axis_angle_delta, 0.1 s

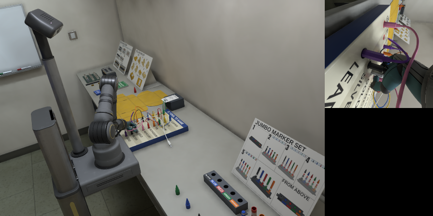R 323 365 53, 72 -26 -65, 34 94 0, 8, tips 14 25 91, 15 54 91, 5 37 59. Base. Camera -79 -1182 981, 32 84 -45, 90 -42 -14

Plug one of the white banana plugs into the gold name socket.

position: -1.3 0.5 2.8; rotation: -0.67 -0.57 -0.47 0.1; gripper: 1.6; thumb: 0.0 -0.4 0.0; index: -0.2 0.4 0.1; middle: 0.0 0.0 0.4
base: 0.0 0.0 0.0
